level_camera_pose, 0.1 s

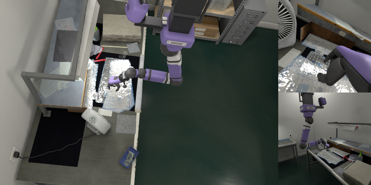R 12 1677 873, -2 98 -22, -97 3 22, 21, tips 15 20 122, 15 75 123, 6 36 86, -9 31 78, -18 32 70. Camera 1783, 11 88 45, 99 -13 0
R503919468498598478403503522021t500500500i500500500m500500500r500500500l500500500

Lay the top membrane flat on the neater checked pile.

R501922483500599488402502521021i500501500r500500499
